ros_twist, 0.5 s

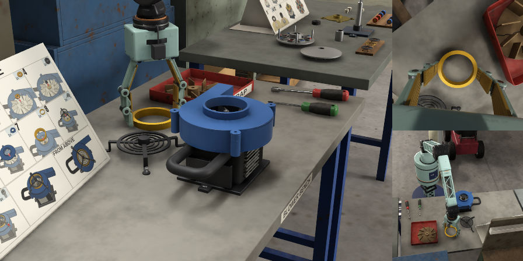R 890 -324 22, 0 0 -100, -93 -37 0, 119. Base. Camera 817 1106 603, -3 -92 -40, -100 3 0

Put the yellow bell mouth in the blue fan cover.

twist: {linear: {x: -0.005, y: 0.008, z: 0.082}, angular: {x: 0.00, y: 0.00, z: 0.00}}
gripper: {position: 0.109}
cmd_vel: {linear: {x: 0.000, y: 0.000}, angular: {z: 0.000}}
